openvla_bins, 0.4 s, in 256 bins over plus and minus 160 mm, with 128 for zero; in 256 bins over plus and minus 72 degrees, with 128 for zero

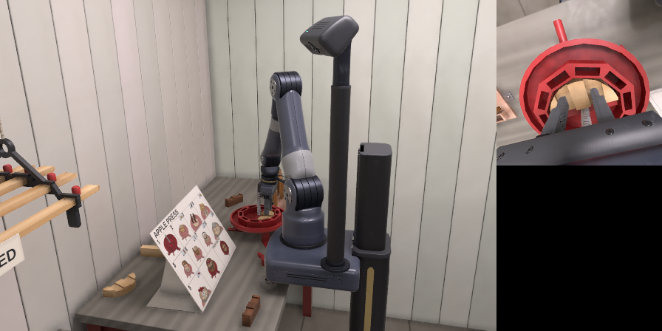R 82 182 1745, -3 94 33, -27 31 -91, 39. Base. Camera 817, -3 -95 -31

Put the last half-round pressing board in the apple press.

125 55 104 128 127 128 90 128 128 128
